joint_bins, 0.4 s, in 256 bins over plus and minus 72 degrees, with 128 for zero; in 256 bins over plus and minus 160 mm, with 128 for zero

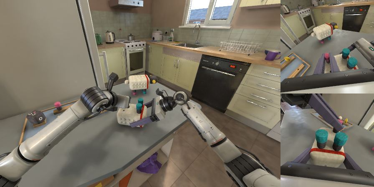R joints 39 24 -23 85 -103 74 -47, 586 -74 29, 28 78 -57, 94 -35 -1, 102. L joints 59 15 -54 98 -152 72 35, 630 -34 118, 73 -38 -57, -47 -88 -1, 18. Torso joints 373. Base. Camera 158 -17 453, 83 -16 -54, -19 -98 0

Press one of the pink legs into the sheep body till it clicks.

128 128 128 128 128 128 128 184 128 128 128 128 128 128 128 89 128 128 128 128
